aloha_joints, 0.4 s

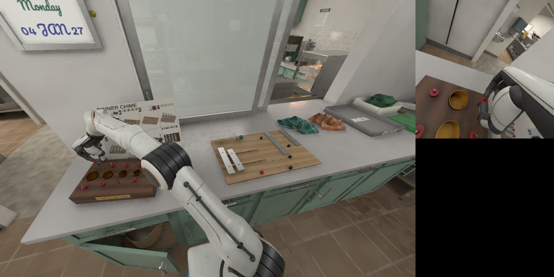R joints -42 47 51 6 55 -49, 621 603 1009, 1 3 -100, 40 91 3, 5, tips 24 46 154, 26 82 156, 9 62 93, -14 59 83, -30 58 75. Torso joints 486. Base. Camera 25 141 1563, 75 -17 -64, -21 -98 0
[-0.725, 0.821, 0.898, 0.111, 0.961, -0.853, 0.04, 0.024, 0.046, 0.154, 0.026, 0.082, 0.156, 0.009, 0.062, 0.093, -0.014, 0.059, 0.083, -0.030, 0.058, 0.075, 0.486, 0.000, 0.000, 0.000]

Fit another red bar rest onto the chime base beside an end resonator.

[-0.721, 0.800, 0.946, 0.147, 0.913, -0.866, 0.01, 0.025, 0.049, 0.153, 0.026, 0.079, 0.155, 0.009, 0.062, 0.093, -0.015, 0.059, 0.083, -0.030, 0.058, 0.075, 0.486, 0.000, 0.000, 0.000]
